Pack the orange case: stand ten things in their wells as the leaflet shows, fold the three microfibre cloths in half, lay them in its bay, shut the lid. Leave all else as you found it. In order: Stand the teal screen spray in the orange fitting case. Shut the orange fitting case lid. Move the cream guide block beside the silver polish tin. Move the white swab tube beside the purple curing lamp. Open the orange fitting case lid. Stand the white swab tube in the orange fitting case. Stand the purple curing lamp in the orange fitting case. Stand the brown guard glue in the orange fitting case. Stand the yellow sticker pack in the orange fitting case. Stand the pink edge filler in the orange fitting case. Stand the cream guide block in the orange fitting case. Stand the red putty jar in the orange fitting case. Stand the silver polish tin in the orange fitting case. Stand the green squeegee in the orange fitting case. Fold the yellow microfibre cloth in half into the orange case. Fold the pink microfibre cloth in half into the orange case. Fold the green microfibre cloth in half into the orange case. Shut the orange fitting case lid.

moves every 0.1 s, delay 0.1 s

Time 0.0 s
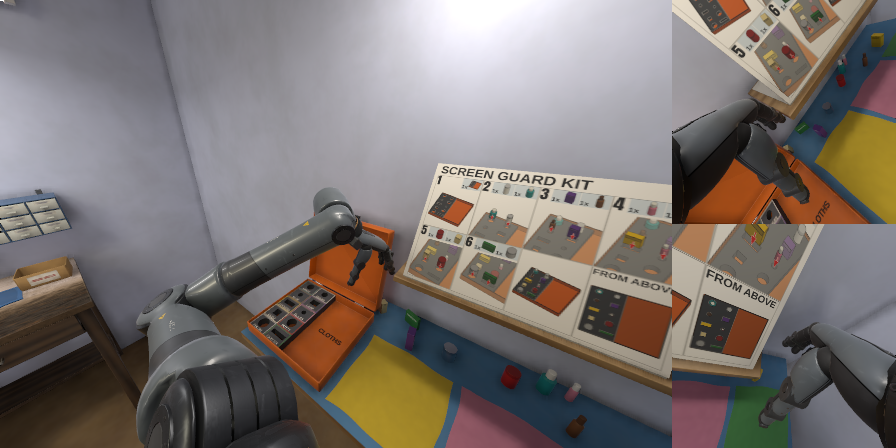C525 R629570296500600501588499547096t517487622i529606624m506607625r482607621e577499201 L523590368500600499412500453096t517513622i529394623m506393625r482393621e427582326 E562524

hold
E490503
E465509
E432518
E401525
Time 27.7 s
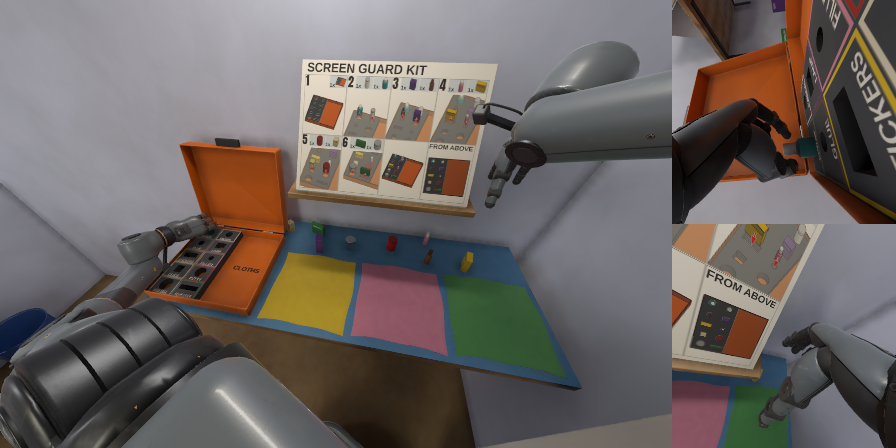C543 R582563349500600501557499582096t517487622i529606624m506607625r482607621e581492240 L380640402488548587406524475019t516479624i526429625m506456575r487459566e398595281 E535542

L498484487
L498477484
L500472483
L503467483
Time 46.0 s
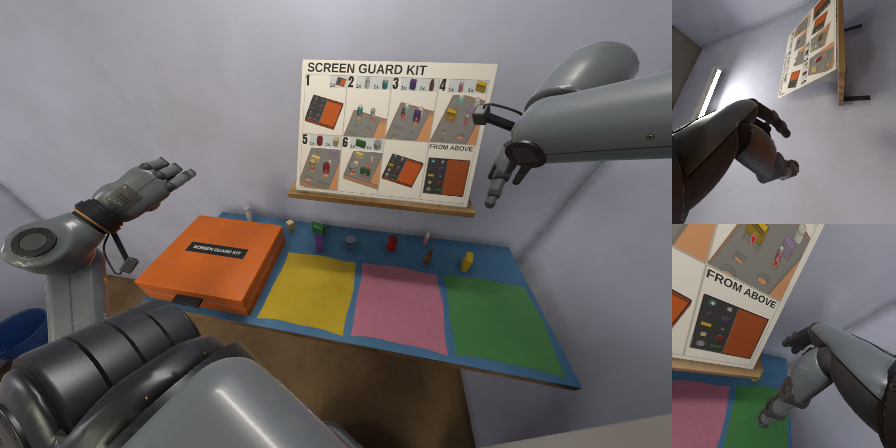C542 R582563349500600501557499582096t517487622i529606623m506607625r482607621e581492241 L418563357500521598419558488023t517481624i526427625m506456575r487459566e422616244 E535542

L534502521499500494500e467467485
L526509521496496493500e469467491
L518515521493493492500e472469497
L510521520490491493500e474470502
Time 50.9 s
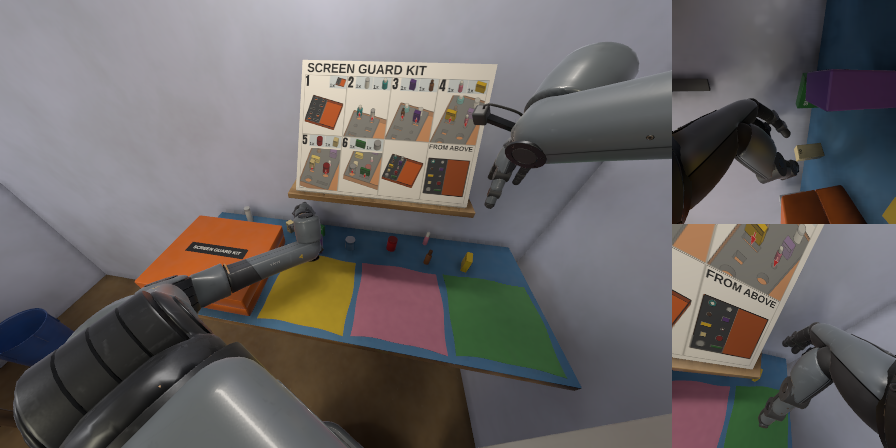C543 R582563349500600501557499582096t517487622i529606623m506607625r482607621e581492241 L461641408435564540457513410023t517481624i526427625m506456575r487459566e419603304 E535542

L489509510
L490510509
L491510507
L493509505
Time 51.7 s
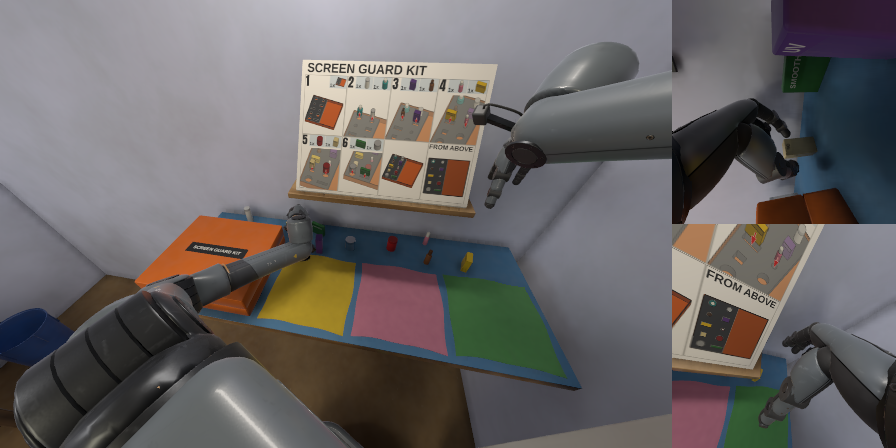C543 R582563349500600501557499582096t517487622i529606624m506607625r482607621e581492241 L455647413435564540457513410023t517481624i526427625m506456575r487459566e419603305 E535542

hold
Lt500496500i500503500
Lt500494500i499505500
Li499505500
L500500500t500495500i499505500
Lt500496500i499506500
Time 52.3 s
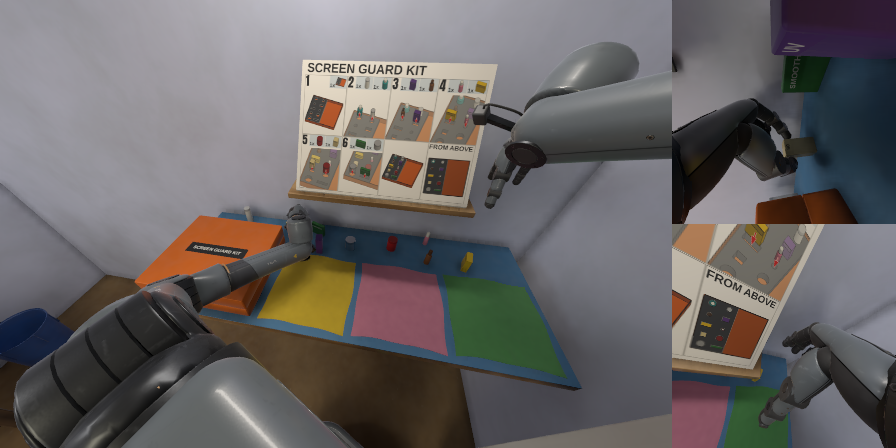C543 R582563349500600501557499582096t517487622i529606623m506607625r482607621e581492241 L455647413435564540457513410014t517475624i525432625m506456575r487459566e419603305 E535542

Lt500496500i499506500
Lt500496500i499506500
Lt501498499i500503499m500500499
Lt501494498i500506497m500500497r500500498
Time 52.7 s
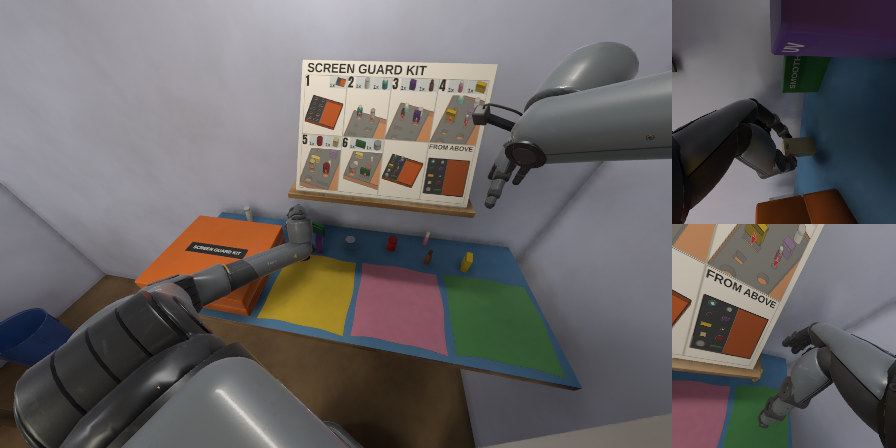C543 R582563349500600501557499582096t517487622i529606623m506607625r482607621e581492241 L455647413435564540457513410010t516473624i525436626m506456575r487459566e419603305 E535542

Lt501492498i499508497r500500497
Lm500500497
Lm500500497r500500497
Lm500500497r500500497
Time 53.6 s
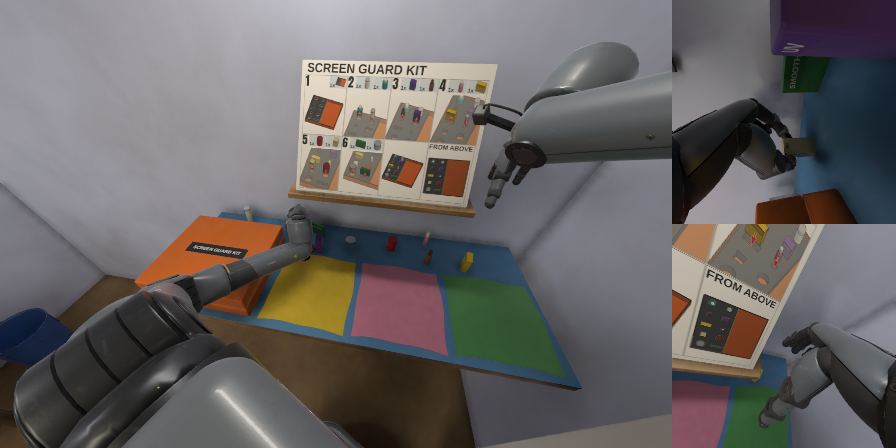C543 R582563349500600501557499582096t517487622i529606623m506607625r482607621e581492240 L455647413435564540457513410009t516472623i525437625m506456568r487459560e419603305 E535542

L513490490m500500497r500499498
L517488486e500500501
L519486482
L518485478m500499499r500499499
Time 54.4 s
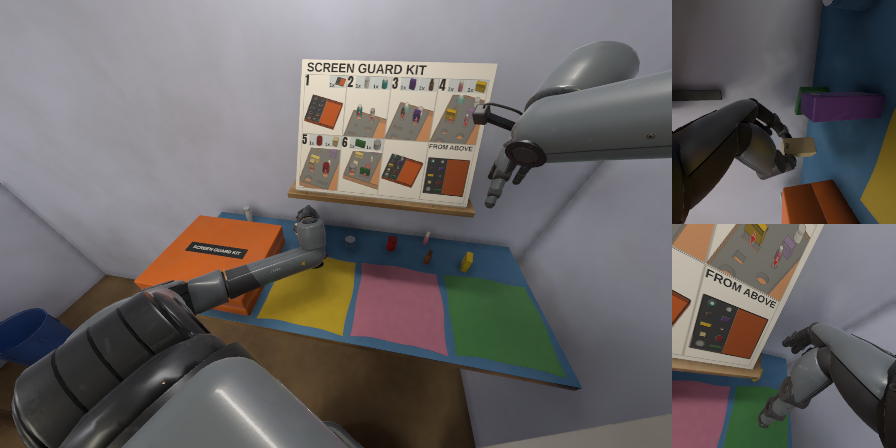C543 R582563349500600501557500582096t517487622i529606623m506607625r482607621e581492240 L467638397437565543453513412010t516472623i525437625m506455564r486457556e414603299 E535542

L497496463500508500500e473487478
L497497465500508500500
L501498472500509500500
L505500480499509500500
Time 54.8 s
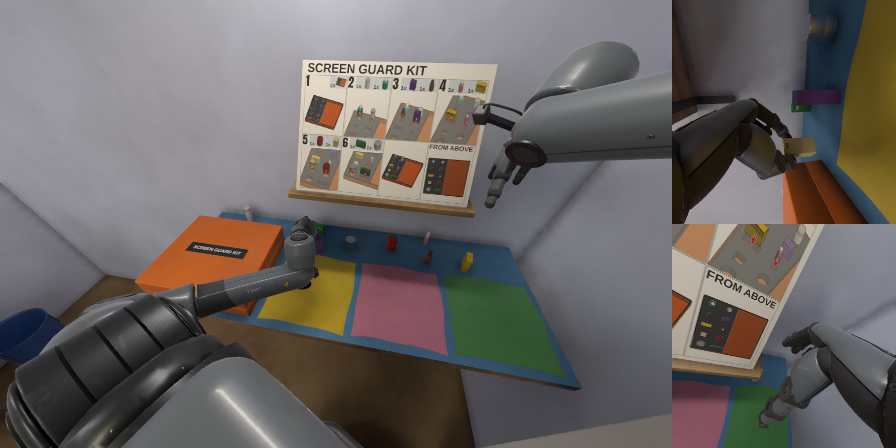C542 R583563349500600501557499582096t517487622i529606623m506607625r482607621e581492241 L466636383442564550444513418010t516472623i525437625m506455564r486457556e405599291 E535542

L511500484500510500500
L518501485500511501500
L525501485500511501500
L530501486500511500500
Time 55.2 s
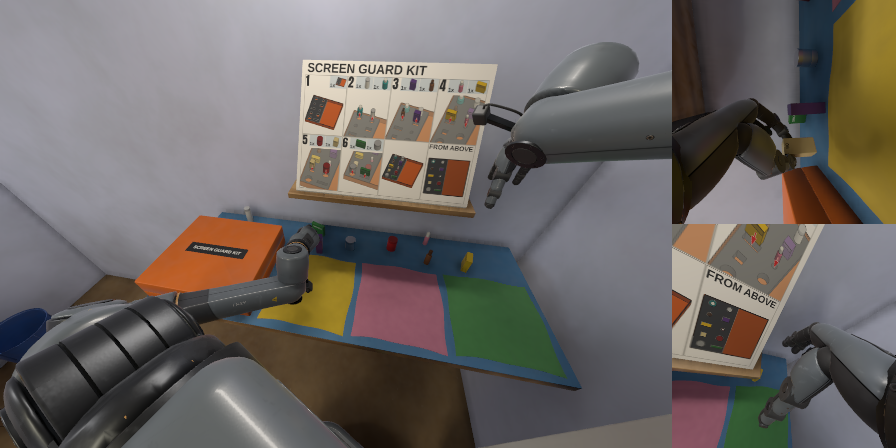C543 R583563349500600501557499582096t517487622i529606623m506607625r482607621e581492241 L473636374451564559430512429010t516472623i525437625m506455564r486457556e401596287 E535542

L534501487500512499500e505502508
L535502487499512500500
L535502489499512500500
L534502491500512499500
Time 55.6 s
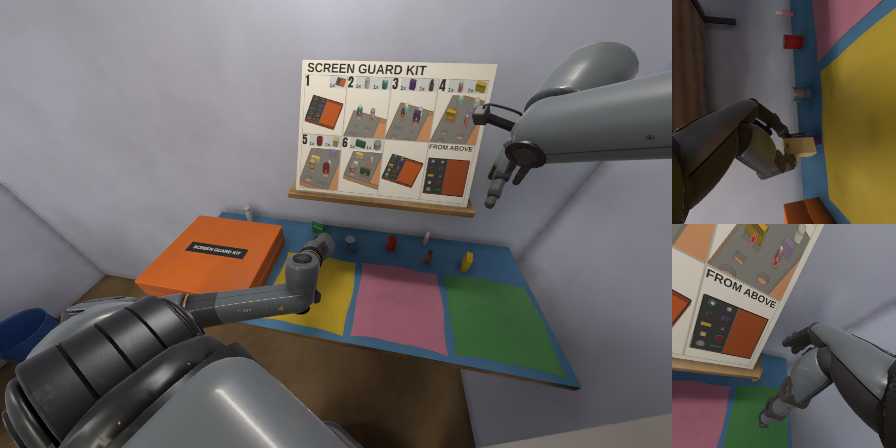C542 R582563349500600501557499582096t517487622i529606623m506607625r482607621e581492241 L486637369461564566420512441010t516472623i525437625m506455564r486457556e403597290 E535542

L533502493500511499500
L532502496500511499500
L533503499499511499500
L534503502499511499500
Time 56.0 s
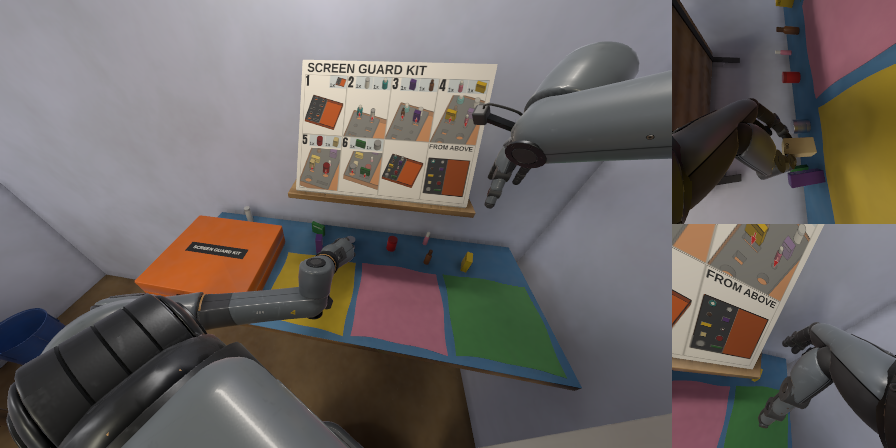C542 R582563349500600501557499582096t517487622i529606623m506607625r482607621e581492241 L503638367475564572411513457010t516472623i525437625m506455564r486457556e410601295 E535542

L534503505499511499500
L534504508500511499500
L532505510500512499500
L529506512499512499500
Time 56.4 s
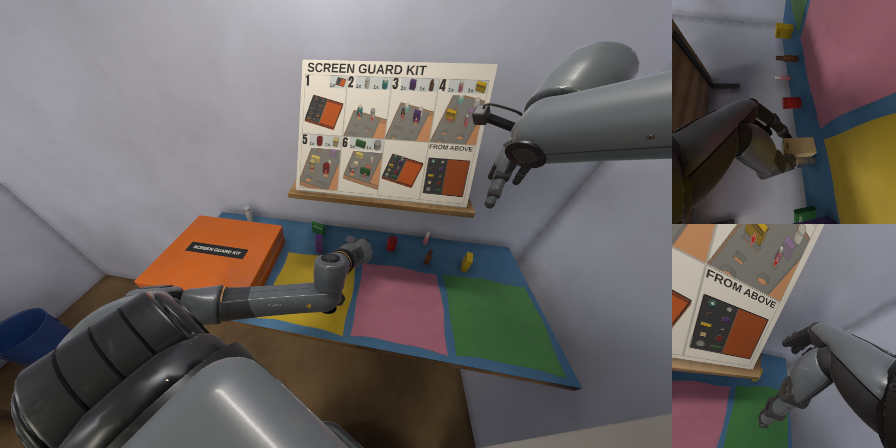C543 R582563349500600501557499582096t517487622i529606623m506607625r482607621e581492241 L518640369487565575405514472010t516472623i525437625m506455564r486457556e417603302 E535542

L523507513499511499500
L518508514499510499500
L513510514499506499500e509498510
L509510514e510502507
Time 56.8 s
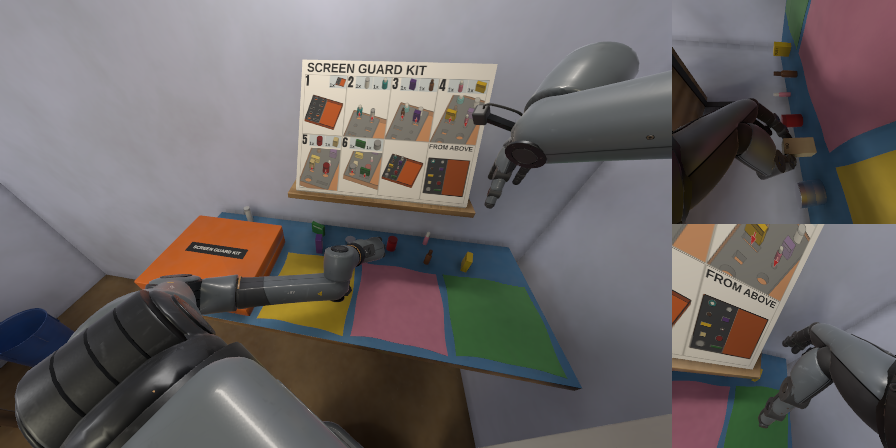C543 R582563349500600501557499582096t517487622i529606624m506607625r482607621e581492240 L528643375500566575402514487010t516472623i525437625m506455564r486457556e422603308 E535542

L505510511e508504502
L502508507e506503500
L501504504e503502500
hold
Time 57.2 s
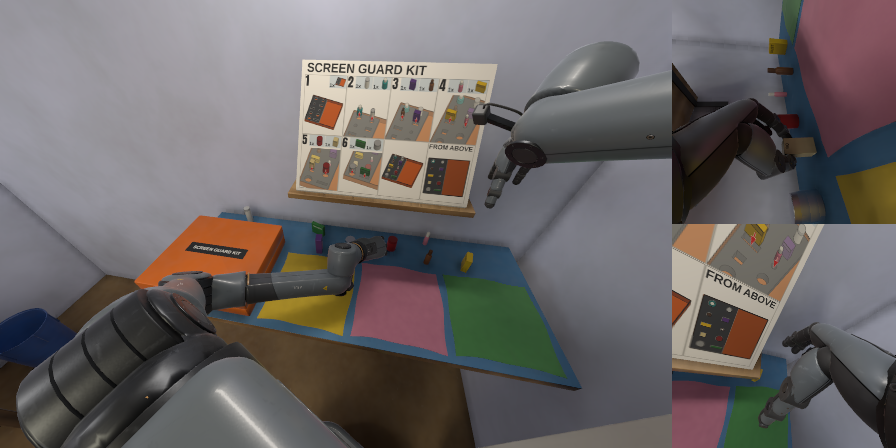C543 R582563349500600501557499582096t517487622i529606623m506607625r482607621e581492240 L530647380500566575402515488010t516472623i525437625m506455564r486457556e425604309 E535542

hold
hold
Lt502494499i500506499
Lt501498500i500502500
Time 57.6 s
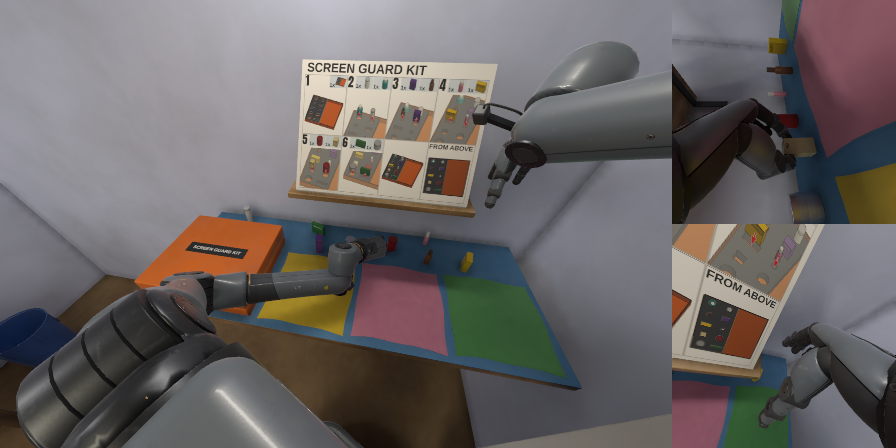C543 R582563349500600501557499582096t517487622i529606623m506607625r482607621e581492240 L530647380500566575402515488010t516472623i525436625m506455564r486457556e425604309 E535542

Lt500501500i500499500
Lt500501500
Lt500502500i500498500
Lt500502500i500498500
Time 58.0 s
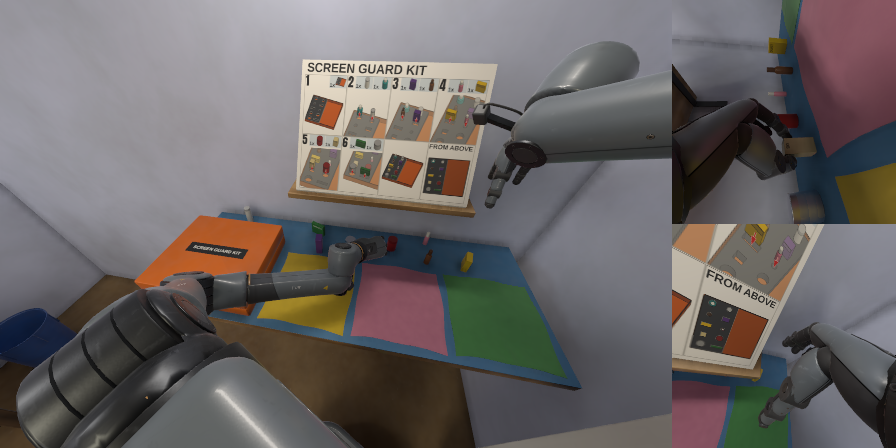C543 R582563349500600501557499582096t517487622i529606624m506607625r482607621e581492241 L530647380500566575402515488012t516474624i525435625m506455564r486457556e425604309 E535542

Lt500506500i501494500m500500502r500501502
Lt500507500i501491500m500501505r500501505
Lm500500506r500503506
Lm500500506r500502506
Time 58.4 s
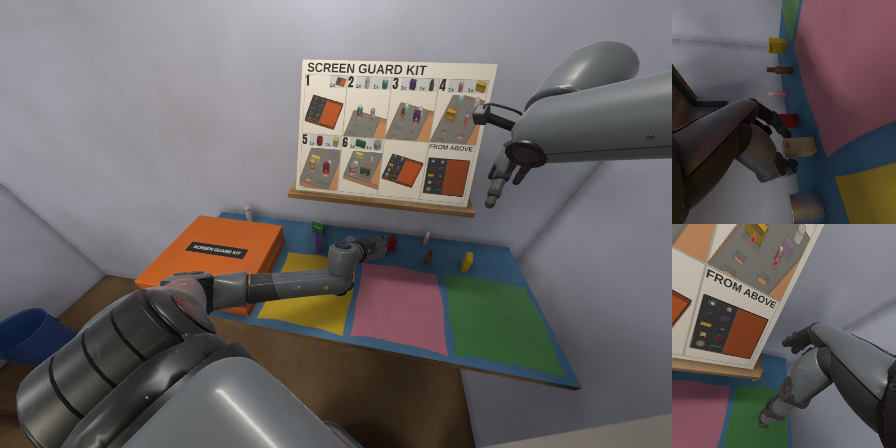C542 R582563349500600501557499582096t517487622i529606623m506607625r482607621e581492241 L530647380500566575402515488021t516480624i526428625m506456567r487458559e425604309 E535542

Lm500500506r500501505
Lm500501505r500500504
hold
hold
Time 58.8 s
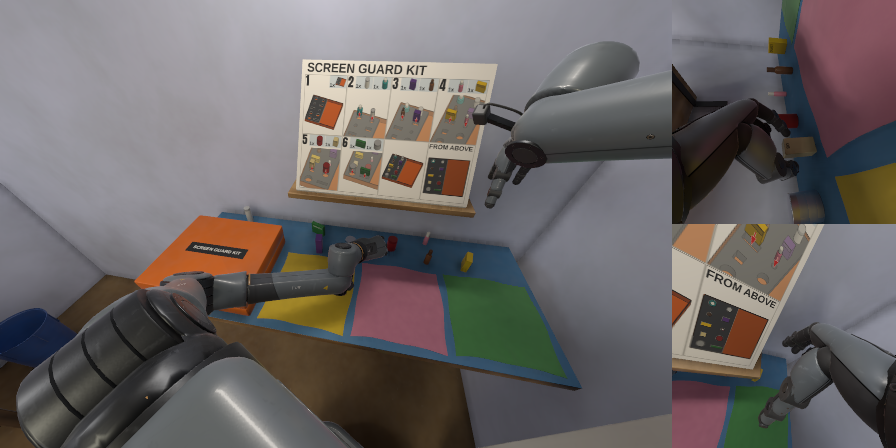C543 R582563349500600501557499582096t517487622i529606623m506607625r482607621e581492241 L530647380500566575402515488024t516481624i526425625m506456574r487460566e425604309 E535542

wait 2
L500499499
L499493496
L498487492
L496482488
L490481486
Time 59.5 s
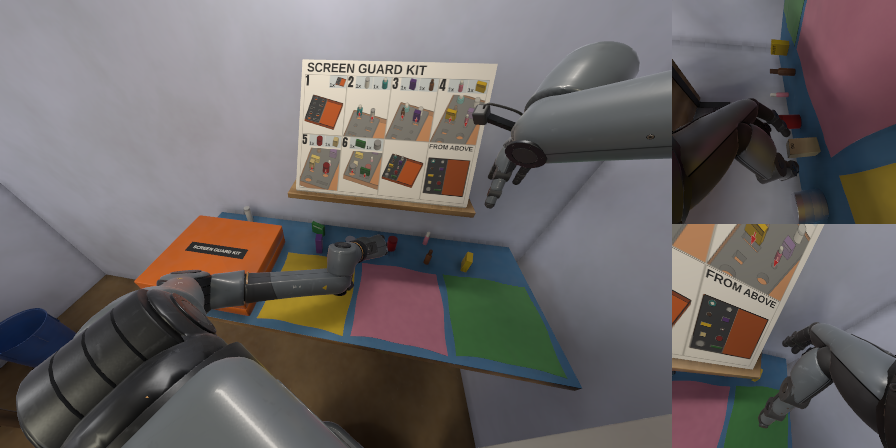C543 R582563349500600501557499582096t517487622i529606623m506607625r482607621e581492240 L530644377500566575402515488024t516481624i526425625m506457575r487460566e423602309 E535542

L480481486
L470482486
L465483491
L464485496500499500500
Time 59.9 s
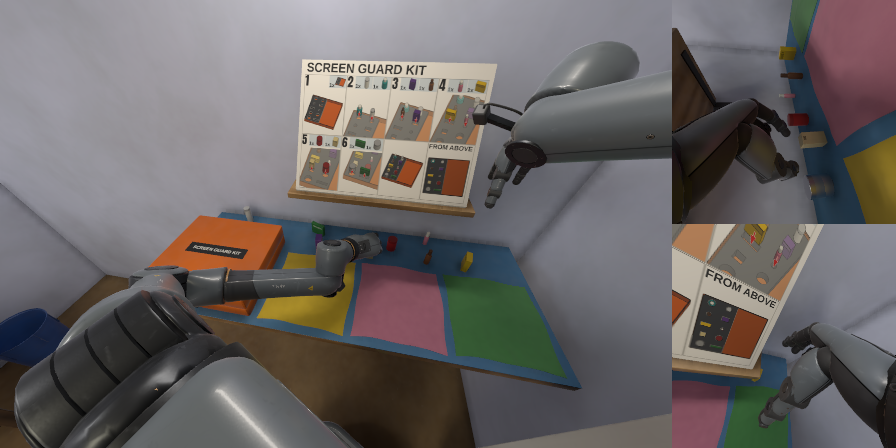C543 R582563349500600501557500582096t517487622i529606623m506607625r482607621e581492241 L520635371501566575402515488024t516481624i526425625m506457575r487460566e410593305 E535542

L465486501498497500500e473470491
L466487504496495499500e477467494
L467487506495494499500e479468493
L465488506495494499500
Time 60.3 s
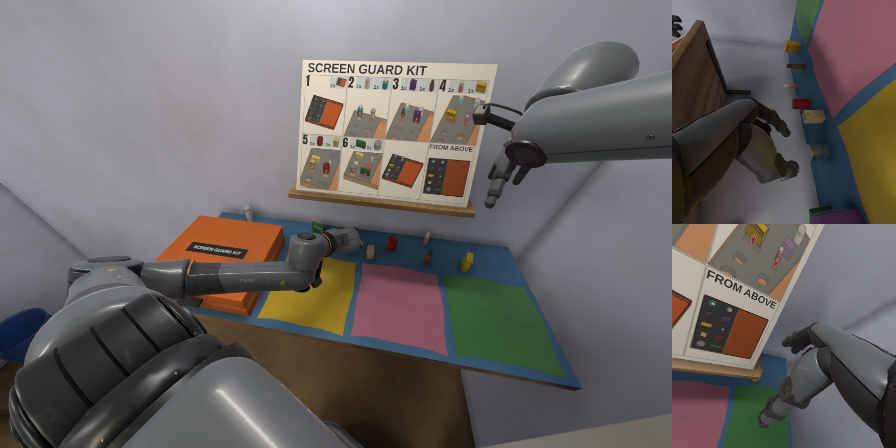C542 R583563349500600501557499582096t517487622i529606623m506607625r482607621e581492241 L504630372498569572403515482024t516481624i526425625m506457575r487460566e400580301 E535542

L464488506495494500500
L463489506496494500500
L463490507496494499500
L463491507495494499500
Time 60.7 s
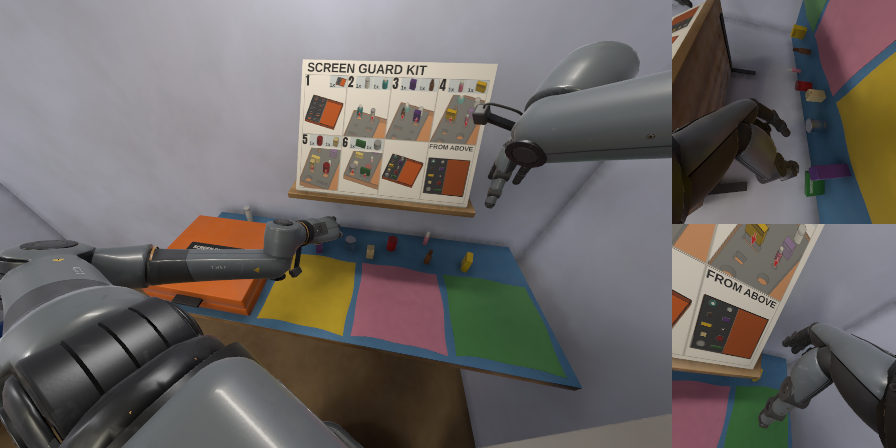C542 R583563349500600501557499582096t517487622i529606624m506607625r482607621e581492241 L488625374493575566405515473024t516481624i526425625m506457575r487460566e392566295 E535542

L463492508495494500500
L463494508496494500500
L463496508497495500500
L463498508497496500500
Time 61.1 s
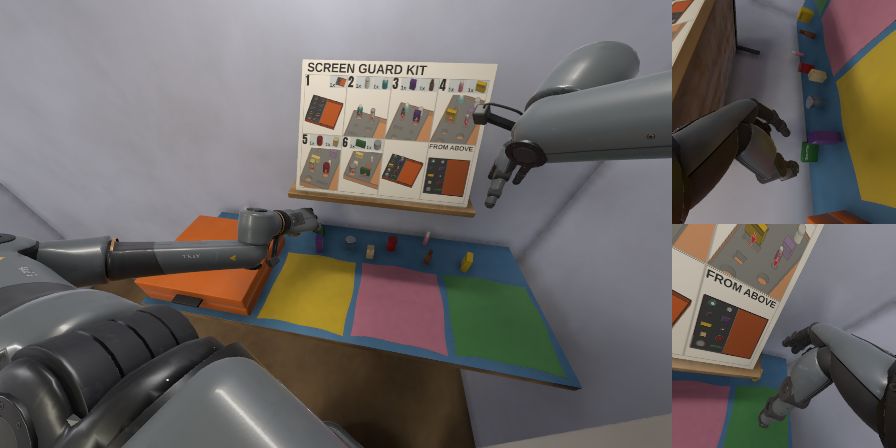C543 R583563349500600501557500582096t517487622i529606624m506607625r482607621e581492240 L472622377488579560408514464024t516481624i526425625m506457575r487460566e388558287 E535542

L464499510
L465499512
L465500515
L465500517
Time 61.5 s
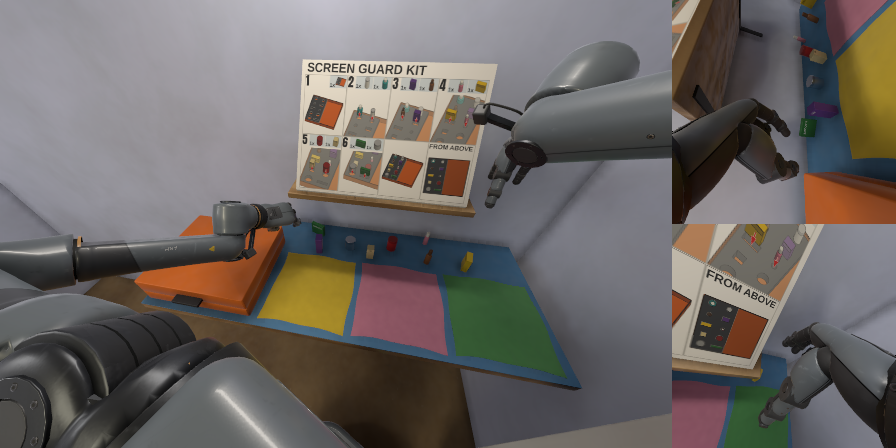C542 R583563349500600501557499582096t517487622i529606623m506607625r482607621e581492241 L456621382487581558409513461024t516481624i526425625m506457575r487460566e386552282 E535542

L466500519
L468500520
L474499518
L481499515
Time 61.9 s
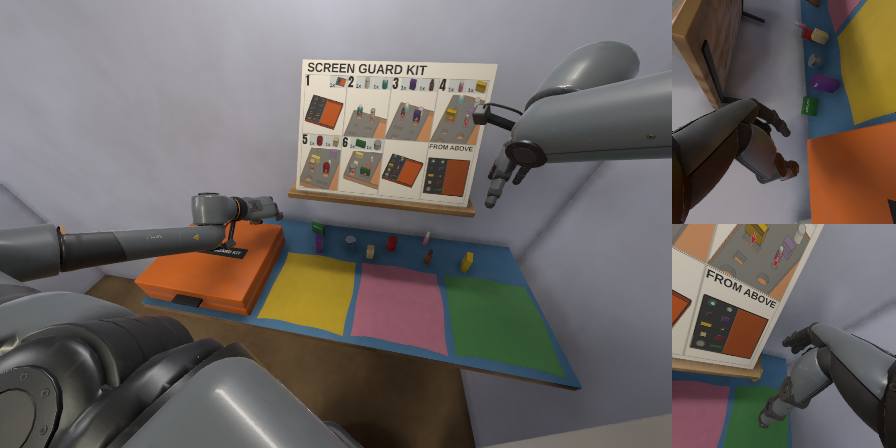C542 R583563349500600501557499582096t517487622i529606623m506607625r482607621e581492240 L441622390487581558409513461024t516482624i526425625m506457575r487460566e387547284 E535542

L484499512e501497504
L485500511e500498502
L484500512e501499504
L482500514e502496505
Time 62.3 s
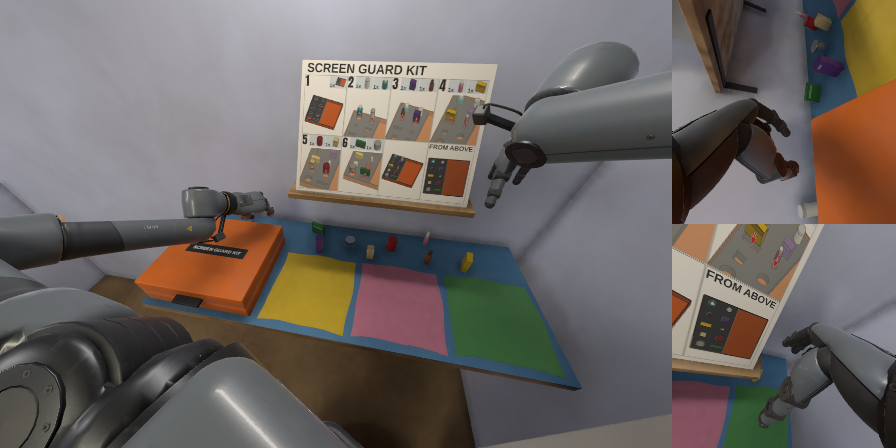C542 R582563349500600501557499582096t517487622i529606623m506607625r482607621e581492241 L435622395487580558409513461024t516481624i526425625m506457575r487460566e388546286 E535542

L482501515499500500500e503497507
L480500518e509490515
L477499521e512486519
L477502523e515486524
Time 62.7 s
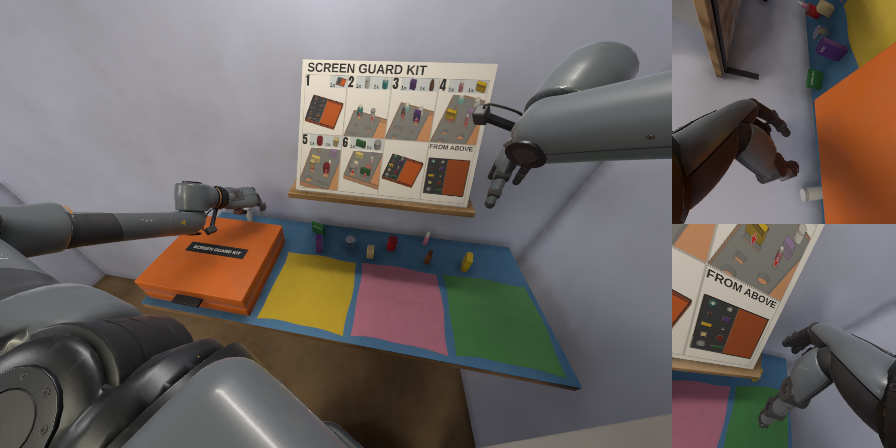C543 R583563349500600501557499582096t517487622i529606623m506607625r482607621e581492240 L425621403487581557409513461024t516481624i526425625m506457575r487460566e392542293 E535542

L478504525e521486529
L480508527e533481540
L481514528500499500500
Re500500500 L484514529e546487538
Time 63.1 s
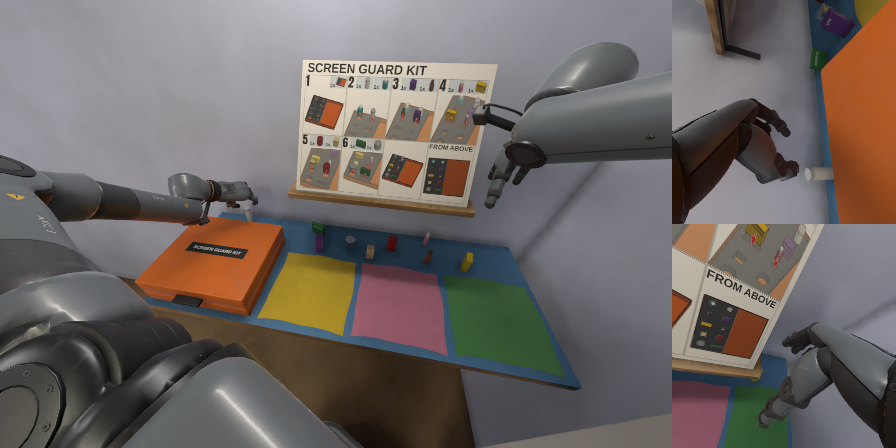C542 R583563349500600501557499582096t517487622i529606624m506607625r482607621e581492241 L417624412487581557409513461024t516482624i526425625m506457575r487460566e401537304 E535542

Re500495501 L488515525e476565495
Re502492502 L490513521e457575484
Re504494503 L488518521e453583484
Re503493503 L489518525e456584487
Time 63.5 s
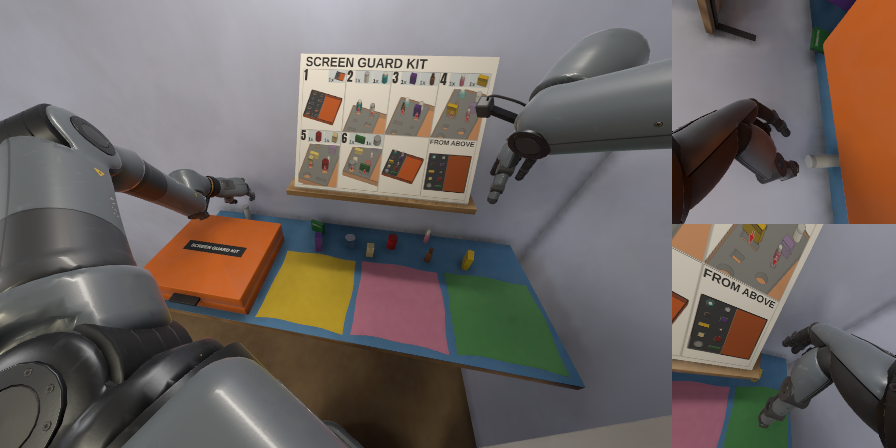C543 R582561349500600501557500582096t517487622i529606623m506607625r482607621e579491239 L412624418483580558410511458024t516482624i526425625m506457575r487460566e413532315 E535542

Re503493502 Le456585487
Re504494502 Le457585487
Re504494502 Le457585487
Re504494502 Le457585487
